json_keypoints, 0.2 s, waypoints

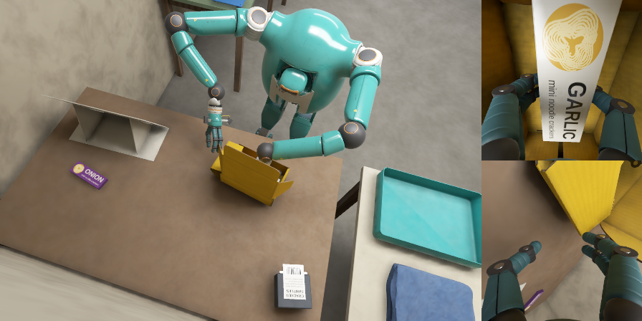R 496 -199 93, 67 27 -70, 38 68 62, 63, tips 0 -41 145, 12 39 147, -12 40 147. L 500 39 21, 0 -1 -100, 100 -1 0, 50, tips 0 37 145, 12 -30 146, -12 -31 147. Base. Camera 1024 154 1146, -44 -18 -88, -46 89 5
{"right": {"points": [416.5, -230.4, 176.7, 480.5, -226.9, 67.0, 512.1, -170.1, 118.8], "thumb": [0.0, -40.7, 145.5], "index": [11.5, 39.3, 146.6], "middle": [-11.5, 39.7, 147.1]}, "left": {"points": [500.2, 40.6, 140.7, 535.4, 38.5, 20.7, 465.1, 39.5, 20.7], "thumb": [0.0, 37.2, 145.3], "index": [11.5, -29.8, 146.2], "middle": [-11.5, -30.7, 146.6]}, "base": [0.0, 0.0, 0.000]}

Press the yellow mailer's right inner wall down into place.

{"right": {"points": [416.6, -230.4, 177.2, 480.6, -227.1, 67.4, 512.4, -170.0, 119.5], "thumb": [0.0, -41.0, 145.5], "index": [11.5, 39.6, 146.6], "middle": [-11.5, 39.9, 147.0]}, "left": {"points": [501.1, 47.3, 139.7, 528.9, 45.4, 19.7, 473.5, 46.2, 19.7], "thumb": [0.0, 24.2, 143.2], "index": [11.5, -18.6, 144.1], "middle": [-11.5, -19.5, 144.6]}, "base": [0.2, -0.2, 0.000]}
